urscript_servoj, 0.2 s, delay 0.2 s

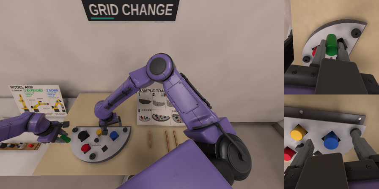R joints 114 2 47 96 -49 -57 102, 440 12 120, 1 1 -100, -20 -98 -1, 94. L joints 135 32 16 106 114 51 -94, 490 282 154, 0 0 -100, 92 -39 0, 29. Torso joints 839. Base. Camera 119 -37 733, 58 -31 -75, -47 -88 0
servoj([1.9948, 0.0385, 0.8245, 1.6840, -0.8535, -0.9990, 1.7762]) # right
rq_move(0) # right
servoj([2.3519, 0.5505, 0.2794, 1.8431, 1.9857, 0.8890, -1.6453]) # left
rq_move(177) # left
set_torso([0.839])
set_base([0.000, 0.000, 0.0000])

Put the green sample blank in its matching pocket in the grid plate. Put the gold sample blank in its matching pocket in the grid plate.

servoj([2.1325, 0.3250, 0.6593, 2.0463, -1.0614, -0.8677, 1.7698]) # right
servoj([2.4206, 0.3679, 0.3598, 2.1115, 1.9845, 0.7275, -1.2463]) # left
rq_move(255) # left
set_base([0.000, 0.000, -0.0005])
